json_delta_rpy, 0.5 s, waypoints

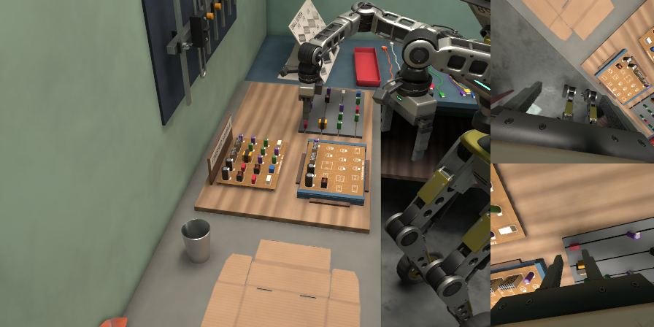R 456 -344 89, 0 0 -100, -52 -85 0, 36. L 490 191 326, 0 0 -100, 0 -100 0, 110. Base. Camera 1054 882 905, -23 -76 -60, -95 32 -3

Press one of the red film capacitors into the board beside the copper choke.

{"right": {"position": {"x": -1.8, "y": -6.2, "z": -23.9}, "rotation": {"roll": -0.2, "pitch": 0.1, "yaw": 0.0}}, "left": {"position": {"x": 0.5, "y": 0.1, "z": -0.4}}}
